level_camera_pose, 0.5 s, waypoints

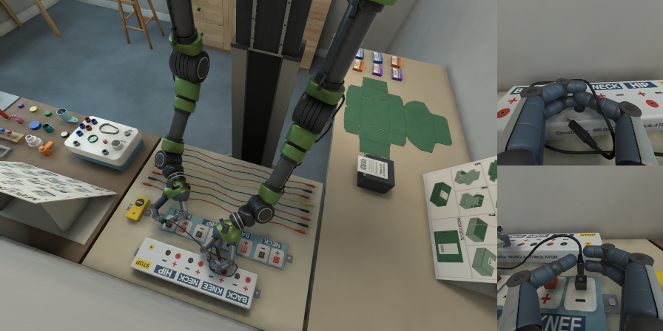R -230 748 226, -21 8 -98, -98 -4 20, 8, tips 0 -13 130, 12 12 131, -12 12 131. L -65 741 90, -36 11 -93, -92 9 37, 0, tips 0 -1 126, 12 0 130, -12 -2 130. Base. Camera 810, 5 85 52, 100 -6 0
R443687306479508402402496520008t500500500i500500500m500500500 L484685273464511407408509537000t500500500i500500500m500500500 B500500500

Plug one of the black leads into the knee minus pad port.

R443687306479508402402496520003t500500499i500491500m500499500 Lt500494496i500506496m500507495
